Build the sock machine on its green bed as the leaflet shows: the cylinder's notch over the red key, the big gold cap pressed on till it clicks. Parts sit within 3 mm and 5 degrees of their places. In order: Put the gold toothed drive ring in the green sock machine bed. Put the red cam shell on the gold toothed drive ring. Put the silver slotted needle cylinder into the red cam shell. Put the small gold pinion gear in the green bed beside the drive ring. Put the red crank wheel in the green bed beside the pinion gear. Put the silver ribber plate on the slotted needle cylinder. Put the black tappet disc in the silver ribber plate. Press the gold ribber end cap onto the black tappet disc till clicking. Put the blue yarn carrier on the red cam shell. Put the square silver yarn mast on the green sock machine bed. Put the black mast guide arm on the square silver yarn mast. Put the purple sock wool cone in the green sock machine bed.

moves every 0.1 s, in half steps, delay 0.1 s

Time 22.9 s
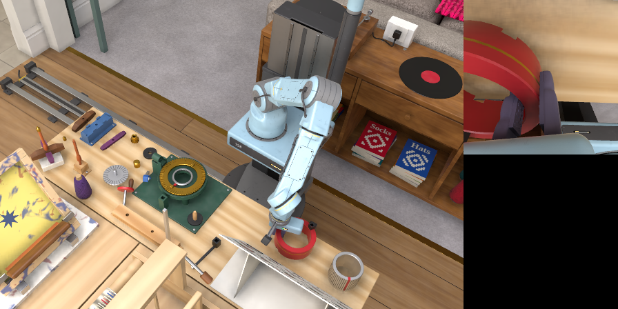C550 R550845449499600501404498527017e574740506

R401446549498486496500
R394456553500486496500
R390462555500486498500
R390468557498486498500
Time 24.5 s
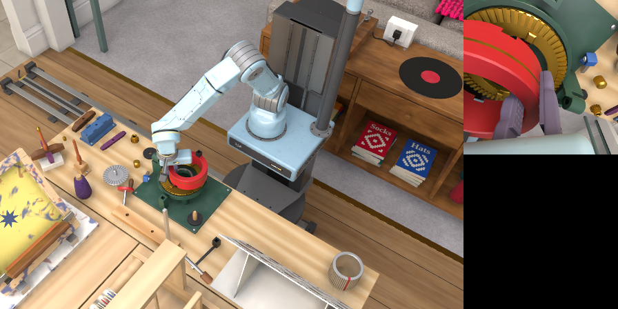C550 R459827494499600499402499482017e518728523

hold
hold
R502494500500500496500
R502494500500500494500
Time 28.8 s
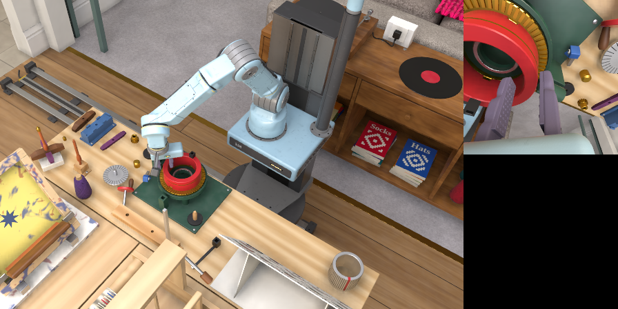C550 R453822495501600500402501479030e516728524

R512498492500502500500
R531492481500506500500
R559486468500508500500
R585484453500510500500e554482504
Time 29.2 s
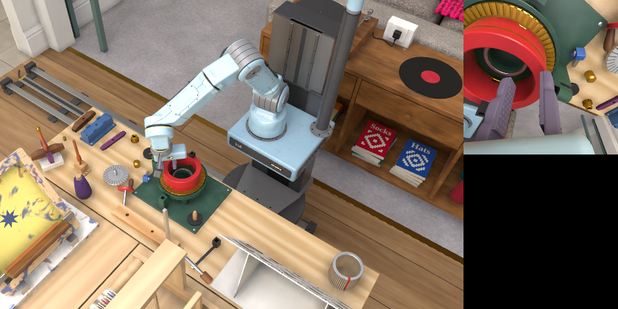C550 R458821492501600500402501482030e518727524

R602486441500512500500
R606490437500512500500
R606494439500512500500
R606496439500512500500
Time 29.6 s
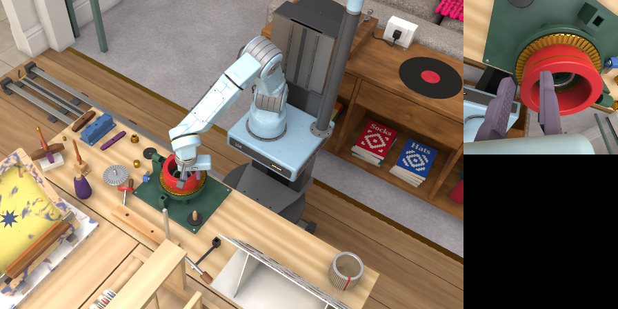C550 R480818480501600500400501491030e531724524

R606498439500512500500
R606498439500512500500
R608500439500510500500
R606500439500510500500
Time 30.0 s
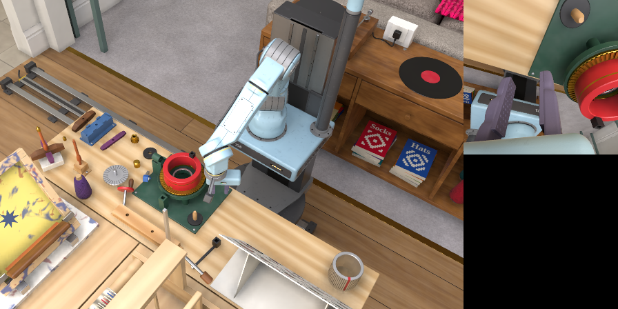C550 R503817467500600500400500500030e544723522

R606502439500512500500
R606504439498512500500
R608504439498512500500
R606504439500510500500
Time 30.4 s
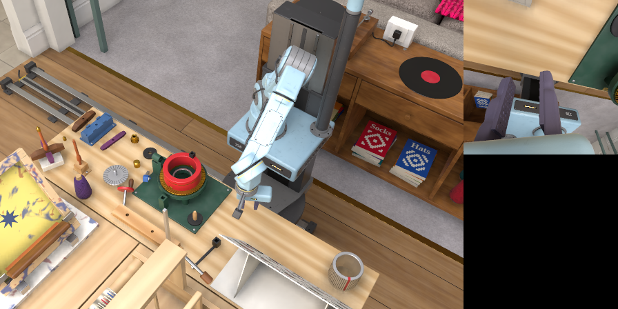C550 R527818454500600500400500509030e556726518

R606506439500510500500
R606508439500512500500
R606510439498512500500
R608512439498510500500
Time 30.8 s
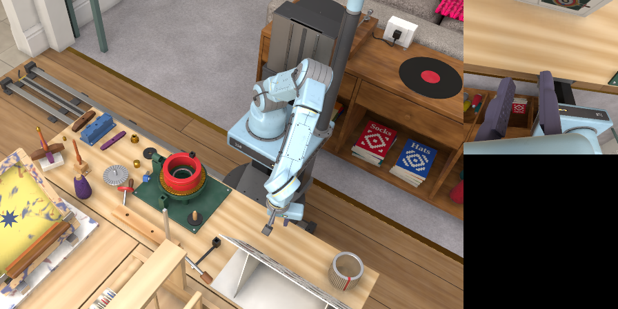C550 R550819441500600500402500517030e568732512

R608512439500510500500
R606514439500512500500e569562466
R604518439498512500500e581576466
R606522441498512500500e577586468
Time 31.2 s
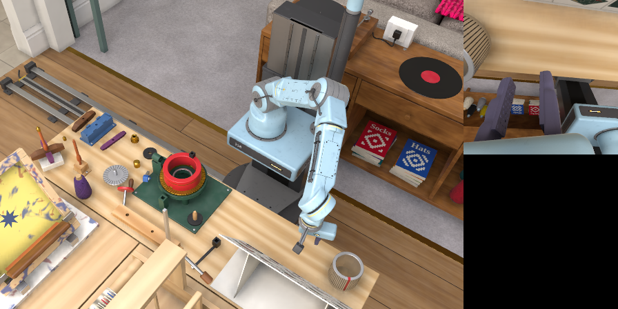C550 R573822428500600500403500526030e581743505

R589524451498510500500e561582472
R565522464500508500500e541568477
R539514479e524546485
R514508490
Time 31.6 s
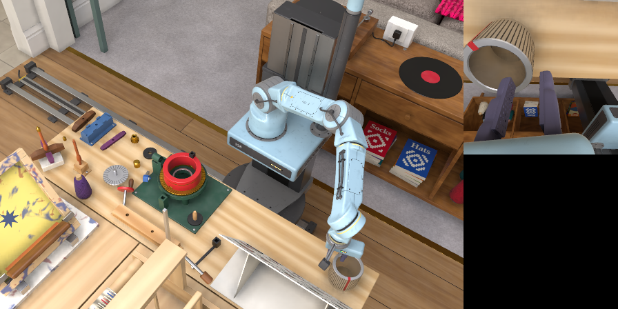C550 R590827419500600500406499533030e595761499

R502502498498500500500
hold
hold
R502520504500500498500
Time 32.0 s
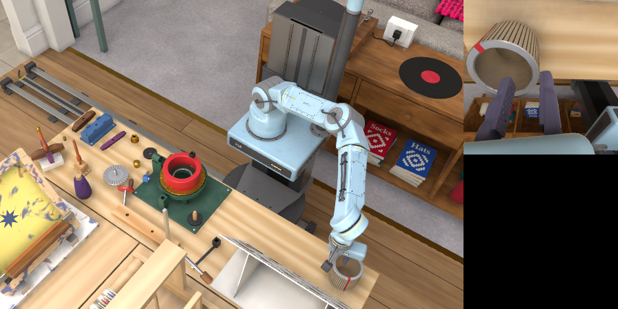C550 R591827418500600500406500533030e596763498

R504540508e518516503
R504546508e526526501
R504540504e520524499
R504532500
